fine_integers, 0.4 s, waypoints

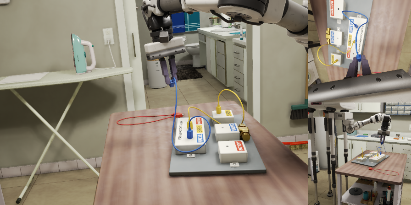R 653 -136 202, -12 7 -99, 97 20 -10, 12. Base. Camera 762 861 420, -5 -96 -27, -99 8 -9
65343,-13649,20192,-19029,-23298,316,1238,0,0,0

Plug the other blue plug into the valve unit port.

53798,-9929,18902,-16116,-20863,-4127,30,3,4,0
